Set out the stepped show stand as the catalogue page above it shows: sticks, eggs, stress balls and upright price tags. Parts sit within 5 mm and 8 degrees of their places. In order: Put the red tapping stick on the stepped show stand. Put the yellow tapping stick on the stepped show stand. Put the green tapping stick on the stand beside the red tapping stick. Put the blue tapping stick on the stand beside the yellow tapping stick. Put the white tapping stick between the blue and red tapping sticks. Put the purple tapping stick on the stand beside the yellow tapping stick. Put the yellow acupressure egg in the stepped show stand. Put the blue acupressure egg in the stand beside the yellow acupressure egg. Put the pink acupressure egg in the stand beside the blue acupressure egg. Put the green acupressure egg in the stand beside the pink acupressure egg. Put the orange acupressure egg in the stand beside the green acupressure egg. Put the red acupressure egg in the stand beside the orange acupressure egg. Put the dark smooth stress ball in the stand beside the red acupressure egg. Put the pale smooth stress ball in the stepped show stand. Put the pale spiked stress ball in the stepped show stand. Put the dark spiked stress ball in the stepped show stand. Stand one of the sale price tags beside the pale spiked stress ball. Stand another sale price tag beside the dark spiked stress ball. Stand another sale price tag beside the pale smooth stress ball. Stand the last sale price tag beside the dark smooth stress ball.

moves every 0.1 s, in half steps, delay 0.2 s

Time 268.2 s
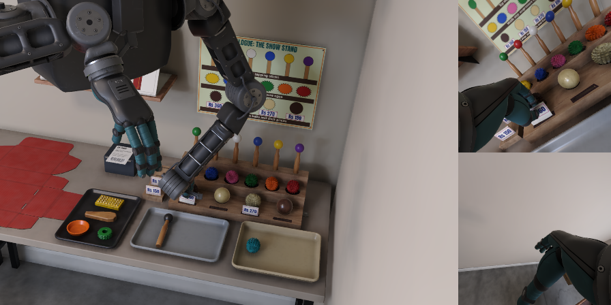C532 R467628446499600501568501427096t515488623i521606624m504606625r487607622e366596431 L483777615501595530482530406000t516450621i522436626m505434625r490460566e525671604

L503500499
L503500499499500497500
L502502501498500495500
L498504499499500493500
L497504501499500493500
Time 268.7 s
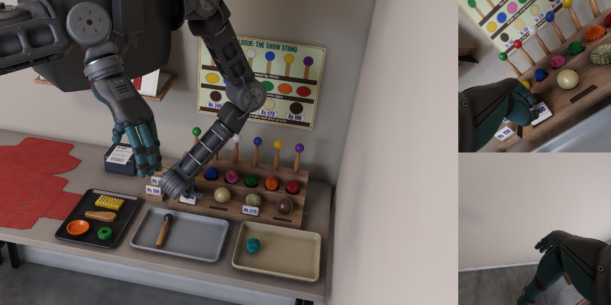C532 R467628446499600501568501427096t515488623i521606624m504606625r487607622e366596431 L484777615502596529482529406000t516450621i522436626m505434625r490460566e525671604

L496506500499500491500
L497508503498500490500
L495512502
L497512501499500497500
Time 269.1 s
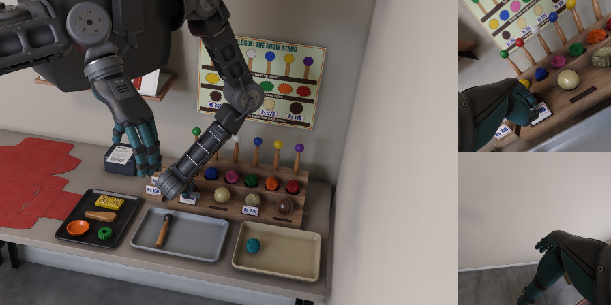C532 R467628446499600501568501427096t515488623i521606624m504606625r487607622e366596431 L484778615509596528484529406000t516450621i522436626m505434625r490460566e523672603

L498508499
hold
L500500500
hold
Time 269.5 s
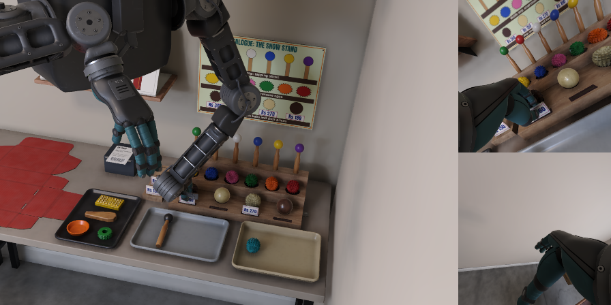C532 R467628446499600500568501427096t515488623i521606624m504606625r487607622e366596431 L483780615510596528485529406000t516450621i522436626m505434625r490460566e521673603

hold
Lt498514504i500495500m500498500
Lt497519505i500496500m500497500
Lt496521505m500497500
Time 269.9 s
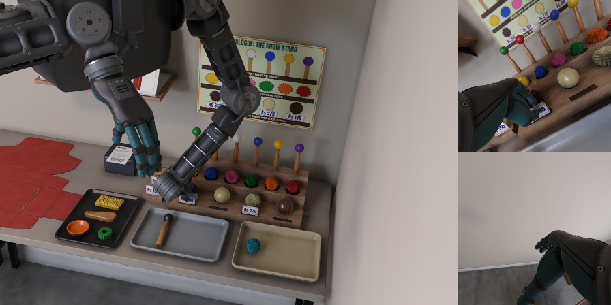C532 R467628446499600501568501427096t515488623i521606624m504606625r487607622e366596431 L483780615510596528485529406003t516453622i521436626m505434625r490460566e521673603

Lt499506501m500499500
Lt501496499m500501500
Lt502492499
Lt501494499m499501501
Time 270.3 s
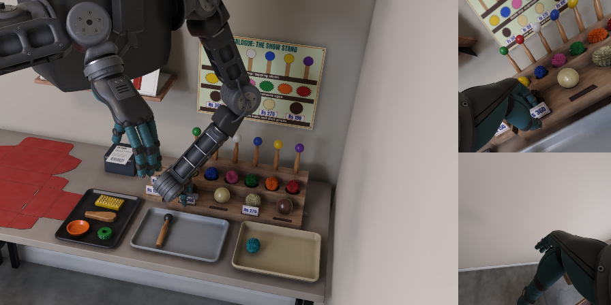C532 R467628446499600501568501427096t515488623i521606624m504606625r487607622e366596431 L483780615510596528485529406022t513469626i522432626m505432625r490460566e521673603

hold
hold
L500488500
L498472499
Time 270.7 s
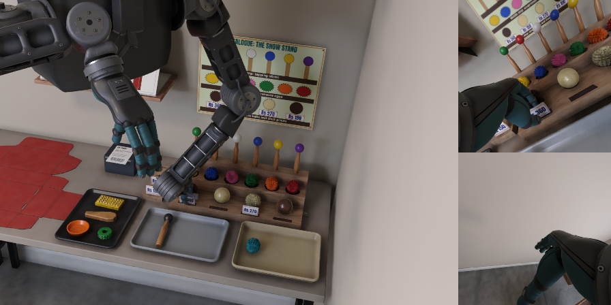C532 R467628446499600501568501427096t515488623i521606624m504606625r487607622e366596431 L483780615510596528485529406014t514462624i522432626m504433626r490460566e521673603

L493448495
L481434494
L450446511504502502500
L418472535506502502500
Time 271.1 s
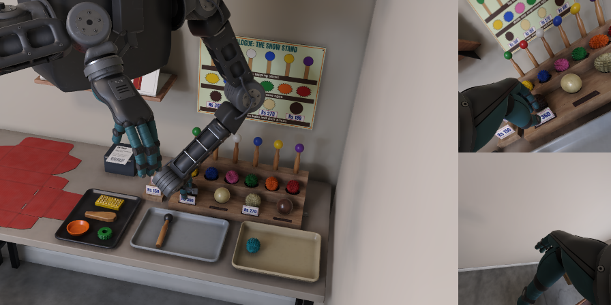C532 R467628446499600500568501427096t515488623i521606624m504606625r487607622e366596431 L482771614510596528485529405014t514462624i522432626m504433626r490460566e526671605

L396490550507502505500
L396498551505502504500
L406508547505504504500
L419516542506502502500
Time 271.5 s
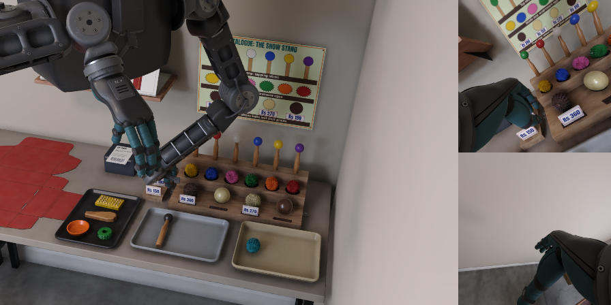C532 R467628446499600501568501427096t515488623i521606624m504606625r487607622e366596431 L466767621508595531483532407014t514462624i522432626m504433626r490460566e520673606

L448524526
L475524513502500501500
L494518504
hold
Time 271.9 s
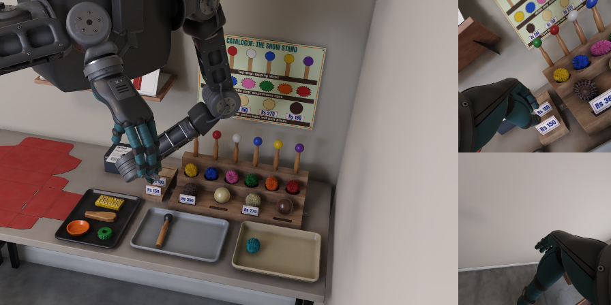C532 R467628446499600501568501427096t515488623i521606624m504606625r487607622e367596431 L452770628507594533481534408014t514462624i522432626m504433626r490460566e507678606

hold
hold
hold
hold
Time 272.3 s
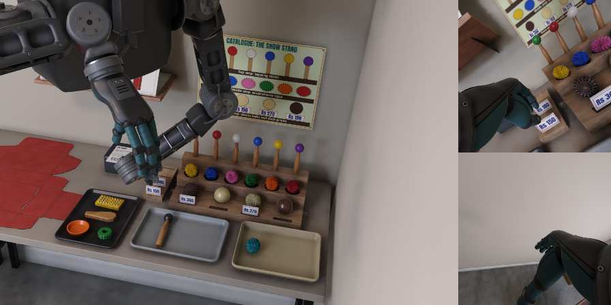C532 R467628446499600500568501427096t515488623i521606624m504606625r487607622e367596431 L452772629507594533481534408014t514462624i522432626m504433626r490460566e505679606

hold
hold
hold
hold
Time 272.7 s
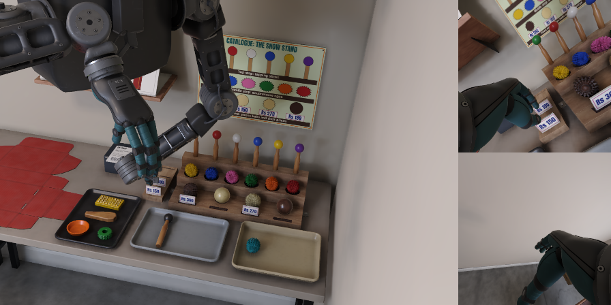C532 R467628446499600501568501427096t515488623i521606624m504606625r487607622e366596431 L452772629507594533481534408014t514462624i522432626m504433626r490460566e505679606

L502510501
L504522500
L503536499499500502500
L501544498
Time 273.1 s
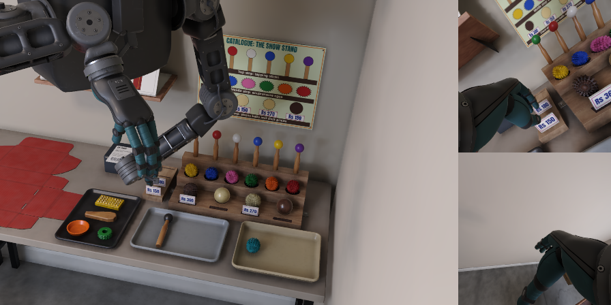C532 R467628446499600501568501427096t515488623i521606624m504606625r487607622e366596431 L452774629507594533481534408014t514462624i522432626m504433626r490460566e504679605

L502540501
L500530500
L500516500498500499500
hold
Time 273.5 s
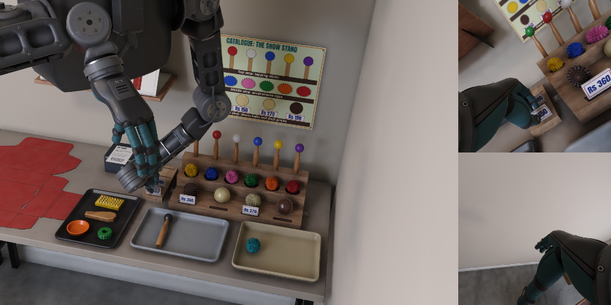C532 R467628446499600500568501427096t515488623i521606624m504606625r487607622e366596431 L452781629506594533480534408014t514461624i522432626m504433626r490460566e500680604

hold
L502500501
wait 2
Lt502489497i499504500m500502500
hold
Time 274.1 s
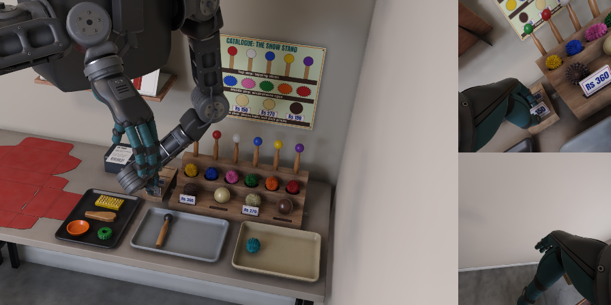C532 R467628446499600500568501427096t515488623i521606624m504606625r487607622e366596431 L452782629507594532480533408014t514462624i522432626m504433626r490460566e499680603

Lt502492497
hold
Lt500497498i501502499
Lt500496497
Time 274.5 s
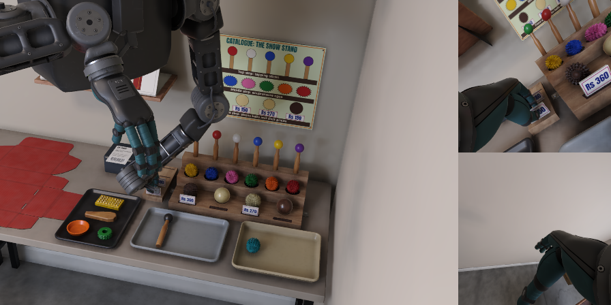C532 R467628446499600501568501427096t515488623i521606624m504606625r487607622e366596431 L452782629507594532480533408002t516452622i521435626m504434626r490460566e499680603

Lt500495497i501503499
Li500504499
Li499505499m500502499
Lt500496499
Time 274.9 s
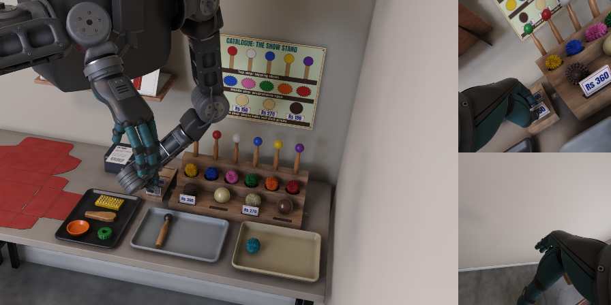C532 R467628446499600501568501427096t515488623i521606624m504606625r487607622e366596431 L452782629507594532480533408001t516451620i522436625m504434626r490460566e499680603

hold
hold
hold
L500486500
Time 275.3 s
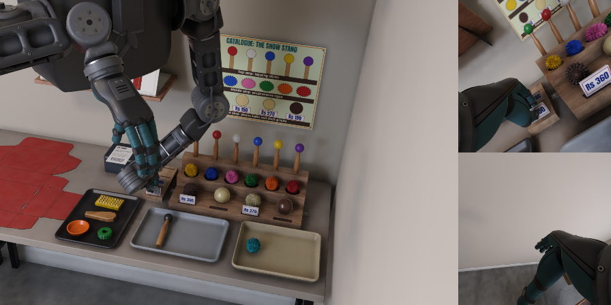C532 R467628446499600501568501427096t515488623i521606624m504606625r487607622e366596431 L452782629507594532480533408000t516451621i521436626m504435625r490460566e499680603

L500470500
L502442501
L508422497
L536418487
L568434477
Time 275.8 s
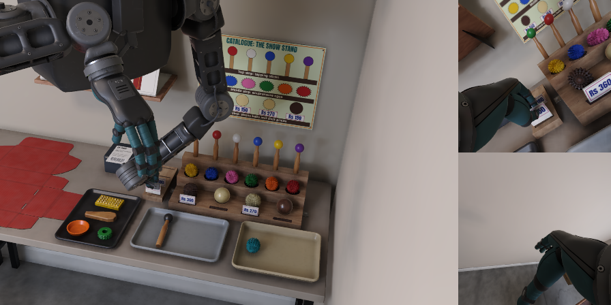C532 R467628446499600500568501427096t515488623i521606624m504606625r487607622e366596431 L452777629507594532480533408000t516451621i521436626m504435625r490460566e504679605

L596460467503500499500
L607484463
L611496458
L613498459
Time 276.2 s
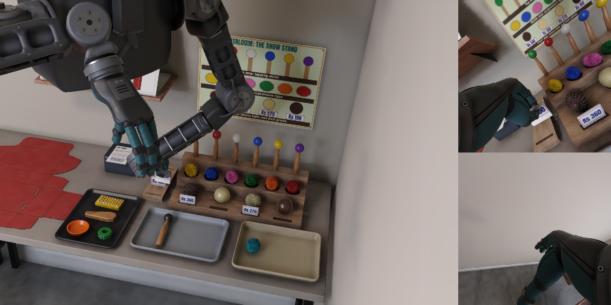C532 R467628446499600501568501427096t515488623i521606624m504606625r487607622e366596431 L464763625507594533481533408000t516451621i521436626m504435625r490460566e519673608

L613498459
L612500461
L610504462
L606512465
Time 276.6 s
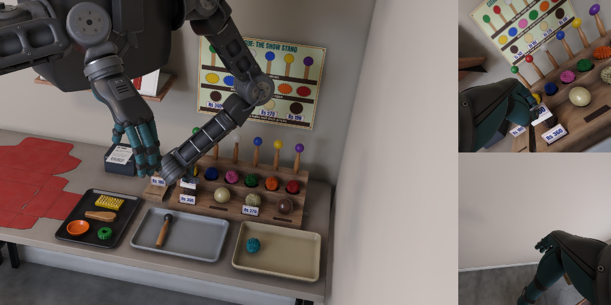C532 R467628446499600500568501427096t515488623i521606624m504606625r487607622e366596431 L486762616507594533481534408000t516451621i521436626m504435625r490460566e532666607

L584536475
L556560487
L525560498
L508542501
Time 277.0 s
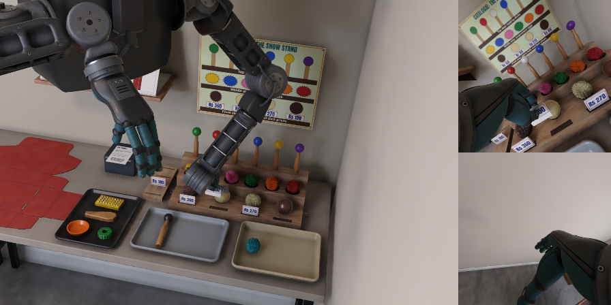C532 R468628446499600500568501427096t515488623i521606624m504606625r487607622e367596431 L509767609507594534481534408000t516451621i521436626m504435625r490460566e538662604

L502520501
L500508500
hold
hold
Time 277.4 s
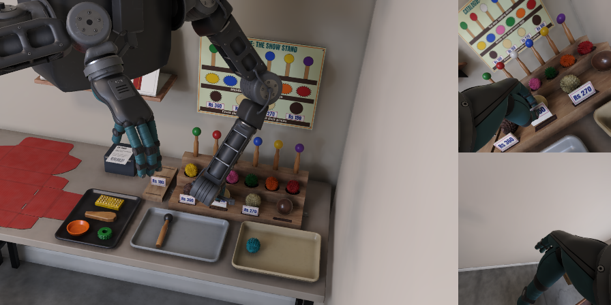C532 R467628446499600500568501427096t515488623i521606624m504606625r487607622e367596431 L511775609507594534481534408000t516451621i521436626m504435625r490460566e535665602

hold
hold
L502500501498500504500
L504502502497498507500
L504506502498496510500
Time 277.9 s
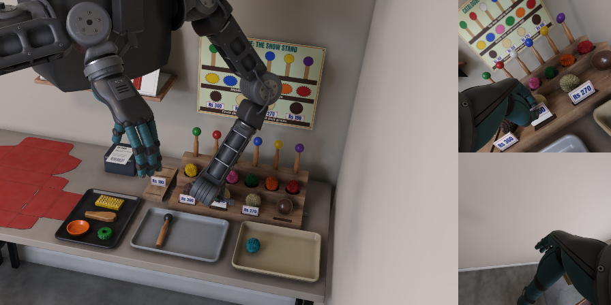C532 R467628446499600501568501427096t515488623i521606624m504606625r487607622e366596431 L511775609507594533481534408000t516451621i521436626m504435625r490460566e535665602

L504508500499498508500
L503508499
L502506501499500502500
hold
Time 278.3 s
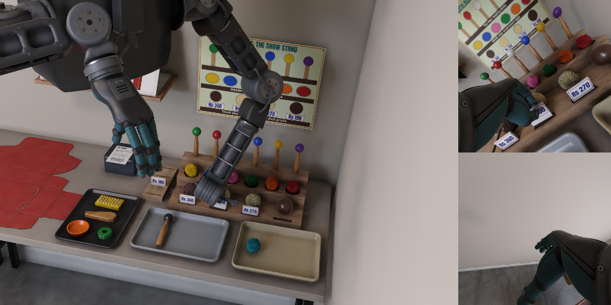C532 R467628446499600500568501427096t515488623i521606624m504606625r487607622e366596431 L511776609501595532480532407000t516451621i521436626m504435625r490460566e536664603

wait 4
L500502500
L500502500501498498500
L501504498500498496500
L501504498500500494500
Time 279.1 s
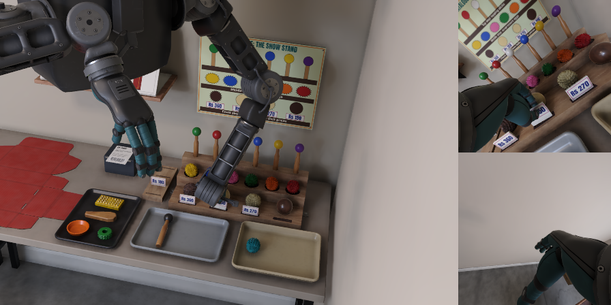C532 R467628446499600501568501427096t515488623i521606624m504606625r487607622e366596431 L511777609500595532480531407000t516451621i521436626m504435625r490460566e536664603

L498504499499500493500
L496504500499500493500
L497506503497500492500
L495508502499500493500
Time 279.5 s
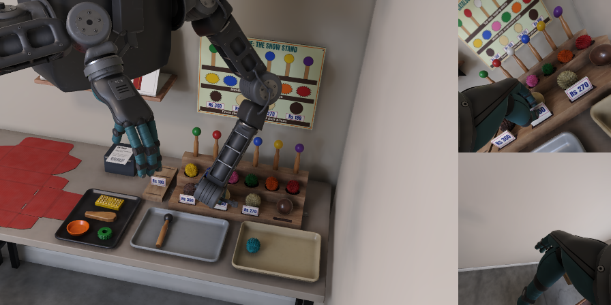C532 R467628446499600500568501427096t515488623i521606624m504606625r487607622e366596431 L511778609504595532482532407000t516451621i521436626m504435625r490460566e535665602

L497510503499500493500
L498512499
hold
hold
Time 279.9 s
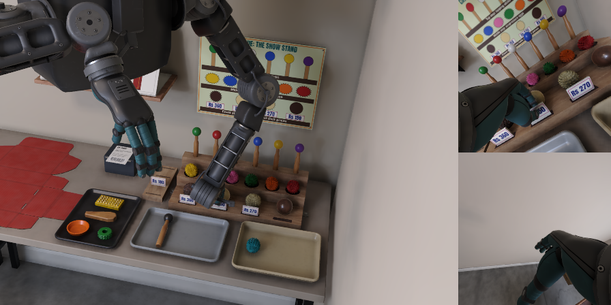C532 R467628446499600500568501427096t515488623i521606624m504606625r487607622e366596431 L511779610509595530484532407000t516451621i521436626m504435625r490460566e533667601

hold
hold
hold
Lt496517505i500495500m500498500
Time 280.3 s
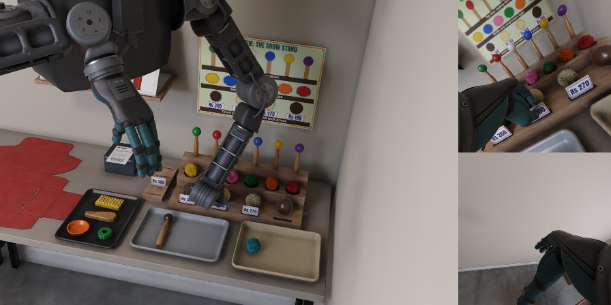C532 R467628446499600501568501427096t515488623i521606624m504606625r487607622e366596431 L511780609509595530484531406000t516451621i521436626m504435625r490460566e533667601

Lt496521506i500496500m500496500
Lt496521505i500496500
Lt499504501i500499500m500499500
Lt501494499m500501500
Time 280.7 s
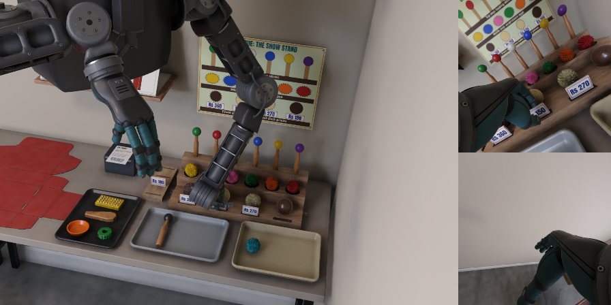C532 R467628446499600501568501427096t515488623i521606624m504606625r487607622e366596431 L511780609509595530484531406020t513467626i521433626m504432625r490460566e533667601

Lt502491498i500501500
hold
hold
hold
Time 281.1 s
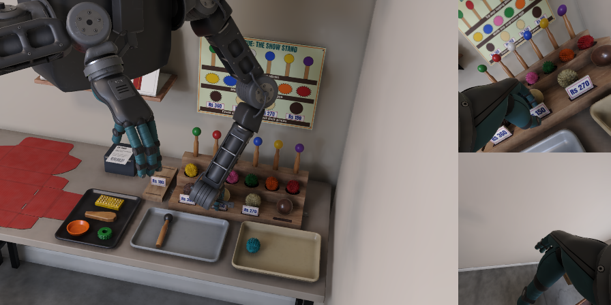C532 R467628446499600501568501427096t515488623i521606624m504606625r487607622e366596431 L511780609509595530484531406016t513463625i521433625m504432625r490460566e533667601

Lt500499500
hold
hold
hold
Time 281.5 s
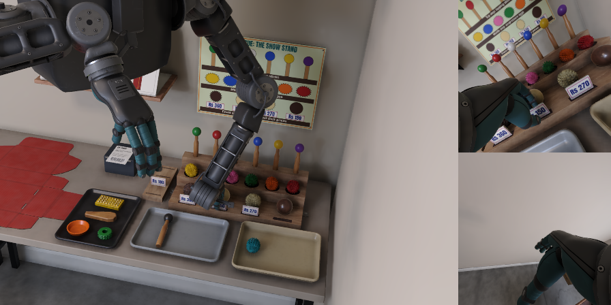C532 R467628446499600501568501427096t515488623i521606624m504606625r487607622e366596431 L511780609509595530484531406014t514462625i521433625m504433625r490460566e533667601

hold
hold
hold
hold
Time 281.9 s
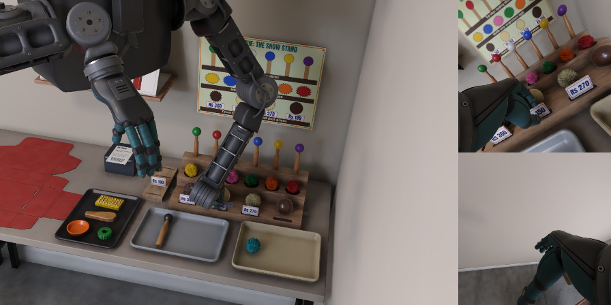C532 R467628446499600501568501427096t515488623i521606624m504606625r487607622e366596431 L511780609509595530484531406014t514462625i521433625m504433625r490460566e533667601

hold
hold
L500488500
L498474499
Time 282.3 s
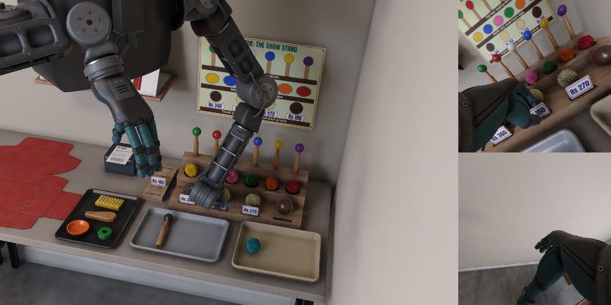C532 R467628446499600501568501427096t515488623i521606624m504606625r487607622e366596431 L511780609509595530484531406014t514462625i521433625m504433625r490460566e533667601

L494448493
L481434488
L446446499
L411472515502502501500
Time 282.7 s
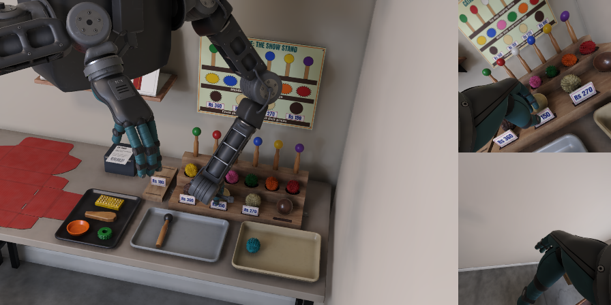C532 R467628446499600501568501427096t515488623i521606624m504606625r487607622e366596431 L510773608509595530484531406014t514462625i521433625m504433625r490460566e536664603

L387490526
L386496528502502501500
L389498531
L389500536501502503500
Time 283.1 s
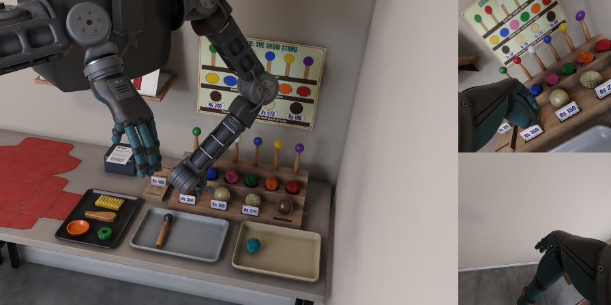C532 R467628446499600501568501427096t515488623i521606624m504606625r487607622e366596431 L490767612509595531482532407014t514462625i521433625m504433625r490460566e531667605

L393502544
L399506553502502501500
L408510568504502502500
L422514578
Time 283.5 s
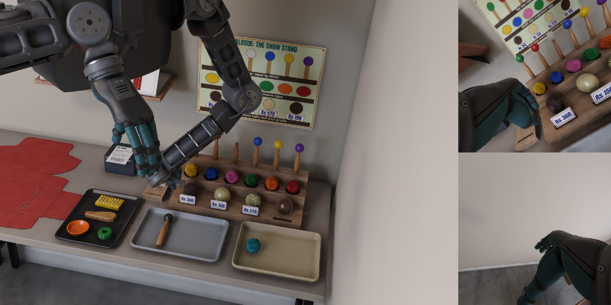C532 R467628446499600501568501427096t515488623i521606624m504606625r487607622e367596431 L468768621509595531481532407014t514462625i521433625m504433625r490460566e519674605

L444516585
L467516584
L485514565502500501500
L495510543
